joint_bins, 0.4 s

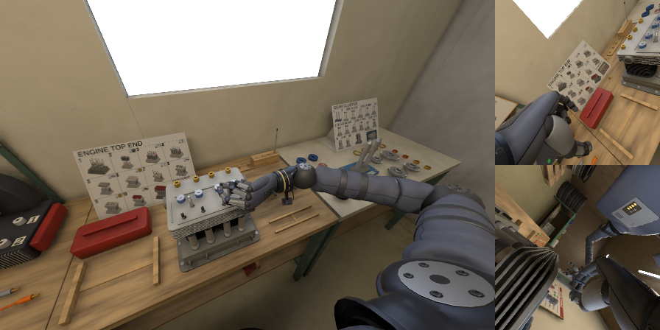R joints 46 71 -58 125 -14 36 -3, 432 -95 300, 67 75 1, -75 67 -1, 3, tips 15 36 124, 24 54 125, 7 54 125, -10 43 56, -22 42 51. L joints 99 83 -74 110 98 -77 4, 470 371 351, -1 0 -100, -91 42 1, 43, tips 15 -7 125, 15 -87 126, 6 -43 74, -10 -40 66, -21 -39 60. Torso joints 683. Base. Head -23 39. Camera 129 -34 626, 72 -31 -63, -39 -92 0

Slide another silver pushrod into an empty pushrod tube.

110 122 126 120 129 130 108 0 128 128 128 128 128 128 128 128 128 128 128 128 128 128 128 128 128 128 128 128 128 128 113 128 128 128 128 128 128 128 128 128 128 128 128 128 128 128 128 128 128 128 128 128
